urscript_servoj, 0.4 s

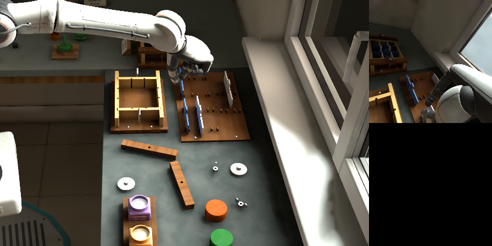R joints 4 18 85 18 62 -62, 703 82 128, -7 16 -98, 88 48 2, 0, tips 22 48 175, 24 77 176, 9 62 103, -14 57 92, -30 56 83. Torso joints 278. Base. Camera 273 -1226 1131, 25 72 -65, 96 -28 5
servoj([0.0778, 0.3141, 1.4856, 0.3154, 1.0854, -1.0862])
rq_move(255)
set_thumb([0.022, 0.048, 0.175])
set_index([0.024, 0.077, 0.176])
set_middle([0.009, 0.062, 0.103])
set_ring([-0.014, 0.057, 0.092])
set_little([-0.030, 0.056, 0.083])
set_torso([0.278])
set_base([0.000, 0.000, 0.0000])

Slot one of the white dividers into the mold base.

servoj([0.1191, 0.3135, 1.5059, 0.3507, 1.0112, -0.9015])
rq_move(249)
set_thumb([0.021, 0.048, 0.177])
set_index([0.022, 0.084, 0.178])
set_middle([0.009, 0.062, 0.105])
set_ring([-0.014, 0.058, 0.094])
set_little([-0.030, 0.055, 0.085])
